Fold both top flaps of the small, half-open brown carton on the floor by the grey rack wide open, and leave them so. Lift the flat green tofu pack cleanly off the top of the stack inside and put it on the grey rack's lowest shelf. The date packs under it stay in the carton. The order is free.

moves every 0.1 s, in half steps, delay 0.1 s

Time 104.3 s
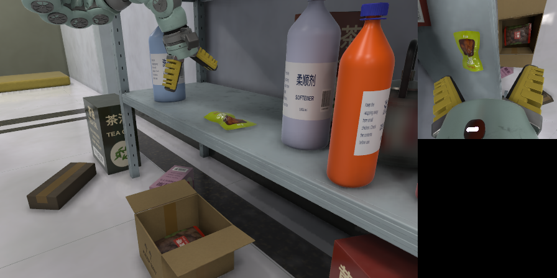C520 R490528435527595515421531447087e436484438

done
